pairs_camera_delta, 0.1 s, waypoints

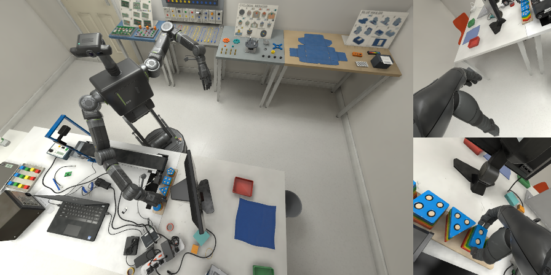R -309 403 1042, 4 46 89, 97 20 -15, 48, tips 15 16 124, 24 78 125, 7 79 125, -10 43 56, -22 42 51. L -26 -412 1197, 4 47 88, -31 -83 46, 96, tips 15 12 123, 21 -106 124, 4 -106 125, -13 -107 122, -28 -104 102. Base. Camera 1163, -3 -47 -88

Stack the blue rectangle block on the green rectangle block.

R: position x=+0 y=+0 z=+0 rotation rx=-0.6 ry=-0.2 rz=+0.2 grip=+7 thumb thumb_x=+0 thumb_y=-4 thumb_z=+0 index index_x=+0 index_y=+4 index_z=+0 middle middle_x=+0 middle_y=+4 middle_z=+0 ring ring_x=+0 ring_y=+0 ring_z=+0 little little_x=+0 little_y=+0 little_z=+0 | L: position x=+0 y=+0 z=+0 rotation rx=+0.2 ry=+0.0 rz=-0.1 | base forward=+0 left=+0 turn_left=+0.0
